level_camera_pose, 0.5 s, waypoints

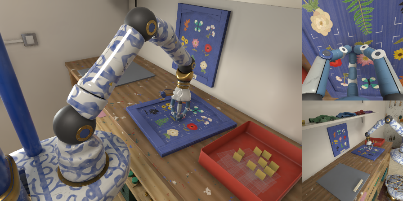R 146 553 746, -5 98 -17, 21 17 96, 7, tips 0 -12 147, 10 6 146, -10 6 146. Base. Camera 593, 2 53 85, 100 -3 0
R537638436495598483521517596007t500500500i500500500m500500500 B500500500

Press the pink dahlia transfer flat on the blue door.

R534641432492597477528525593007i500501501
